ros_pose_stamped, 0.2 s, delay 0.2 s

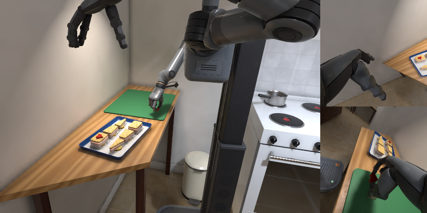R 264 -291 48, 0 1 -100, 49 87 1, 16, tips 17 24 107, 26 68 109, 6 44 68, -13 42 61. L 361 365 524, -1 0 -100, -100 0 1, 96, tips 17 13 122, 29 -106 123, 6 -107 125, -18 -107 121. Base. Camera 159 932 603, 6 -92 -40, -100 -9 5
right_pose: {position: {x: 0.2636, y: -0.2912, z: 0.0480}, orientation: {x: -0.251, y: -0.968, z: -0.005, w: 0.004}}
right_gripper: {position: 0.0157}
right_thumb: {thumb_x: 0.0174, thumb_y: 0.0237, thumb_z: 0.1073}
right_index: {index_x: 0.0259, index_y: 0.0679, index_z: 0.1089}
right_middle: {middle_x: 0.0056, middle_y: 0.0440, middle_z: 0.0681}
right_ring: {ring_x: -0.0134, ring_y: 0.0415, ring_z: 0.0607}
left_pose: {position: {x: 0.3606, y: 0.3646, z: 0.5245}, orientation: {x: 0.707, y: -0.707, z: -0.003, w: 0.002}}
left_gripper: {position: 0.0960}
left_thumb: {thumb_x: 0.0169, thumb_y: 0.0126, thumb_z: 0.1220}
left_index: {index_x: 0.0291, index_y: -0.1060, index_z: 0.1235}
left_middle: {middle_x: 0.0056, middle_y: -0.1069, middle_z: 0.1246}
left_ring: {ring_x: -0.0180, ring_y: -0.1070, ring_z: 0.1210}
base: {forward: 0.0000, left: 0.0000, turn_left: 0.000}

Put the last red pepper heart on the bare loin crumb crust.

right_pose: {position: {x: 0.2697, y: -0.2810, z: 0.0632}, orientation: {x: -0.157, y: -0.988, z: -0.001, w: 0.000}}
right_gripper: {position: 0.0139}
right_thumb: {thumb_x: 0.0174, thumb_y: 0.0251, thumb_z: 0.1068}
right_index: {index_x: 0.0259, index_y: 0.0648, index_z: 0.1073}
right_middle: {middle_x: 0.0056, middle_y: 0.0440, middle_z: 0.0680}
right_ring: {ring_x: -0.0133, ring_y: 0.0415, ring_z: 0.0608}
left_pose: {position: {x: 0.3607, y: 0.3644, z: 0.5245}, orientation: {x: 0.707, y: -0.707, z: -0.004, w: 0.001}}
base: {forward: -0.0001, left: 0.0000, turn_left: 0.000}
